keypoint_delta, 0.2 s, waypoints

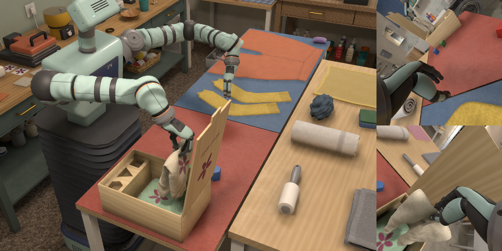R -37 732 898, -8 100 4, 92 9 -37, 2, tips 12 25 105, 18 39 105, 4 39 106. L 139 882 1461, -1 100 -9, 14 9 99, 31, tips 13 -18 104, 18 -61 105, 3 -61 105. Base. Camera 1004, -2 58 81, 100 3 0

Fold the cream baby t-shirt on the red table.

R492481507515502492507500495t504528489i497484491m500490494 L500500500501501505500500496t500500500i500500500m500500500 B500500500
